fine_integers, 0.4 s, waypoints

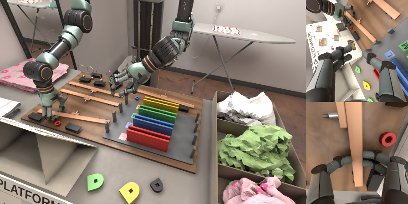R 559 -218 830, 0 0 -100, 99 13 0, 19, tips 0 -18 128, 12 18 129, -12 18 129. L 515 88 1025, 31 -65 -69, -50 50 -71, 23, tips 0 21 145, 12 -20 146, -12 -20 146. Base. Camera 955 336 1397, -74 -18 -64, -29 96 6
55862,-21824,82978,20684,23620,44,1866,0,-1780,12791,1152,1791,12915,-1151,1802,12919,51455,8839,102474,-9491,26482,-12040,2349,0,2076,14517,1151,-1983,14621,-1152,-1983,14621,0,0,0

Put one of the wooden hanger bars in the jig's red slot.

55929,-21843,84777,20706,23637,18,396,0,-592,12171,1152,700,12487,-1152,724,12495,51493,8831,102453,-9396,26560,-12056,2384,0,2106,14526,1152,-2018,14631,-1151,-2019,14631,3,0,0
